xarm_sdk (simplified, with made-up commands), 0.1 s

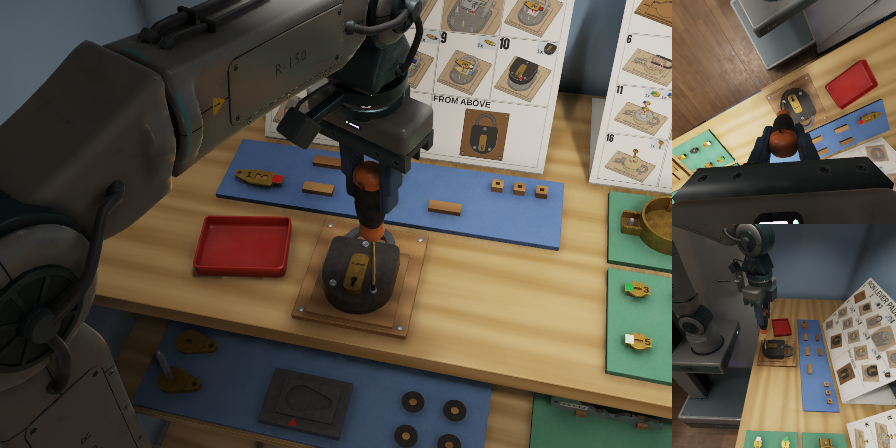R 394 -138 1063, 1 -1 -100, 39 92 0, 31. Camera -93 -257 1584, 63 21 -75, 25 -97 -6
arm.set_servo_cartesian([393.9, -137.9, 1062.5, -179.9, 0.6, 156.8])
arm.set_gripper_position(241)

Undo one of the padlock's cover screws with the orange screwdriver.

arm.set_servo_cartesian([393.6, -134.8, 1058.5, -179.9, 0.1, 188.8])
arm.set_gripper_position(1)
